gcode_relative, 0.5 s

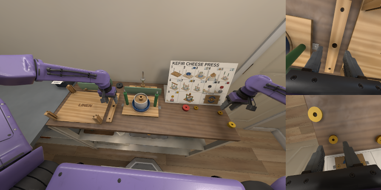R 488 -504 83, 0 0 -100, -1 100 0, 47. L 483 244 78, 2 0 -100, 0 100 0, 51. Base. Camera 126 6 603, 63 5 -78, 8 -100 0

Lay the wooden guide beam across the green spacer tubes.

T2 G91 G1 X0.6 Y1.8 Z-13.9 A0.1 B0.3 C0.0 S54.4
